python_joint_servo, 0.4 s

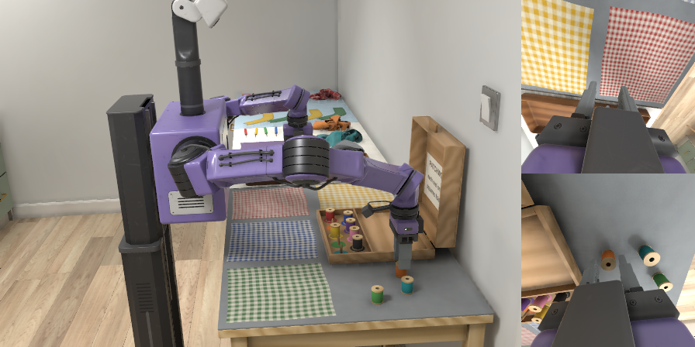R joints 108 34 52 85 -49 -77 64, 564 -205 46, 0 0 -100, 0 -100 0, 38. L joints 160 100 28 136 -46 -127 -4, 348 339 139, 0 0 -100, -100 1 0, 42. Torso joints 668. Base. Camera 230 -1493 762, -1 94 -34, 100 -1 -5
right.servo_j([1.889, 0.594, 0.912, 1.486, -0.858, -1.346, 1.112])
right.gripper.move(0.038)
left.servo_j([2.790, 1.746, 0.484, 2.370, -0.811, -2.219, -0.066])
left.gripper.move(0.042)
torso.move(0.668)
base.move(0.000, 0.000, 0.000)

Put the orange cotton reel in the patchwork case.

right.servo_j([1.830, 0.582, 0.908, 1.463, -0.909, -1.291, 1.099])
left.servo_j([2.790, 1.747, 0.482, 2.370, -0.814, -2.218, -0.067])
base.move(0.000, 0.000, -0.001)
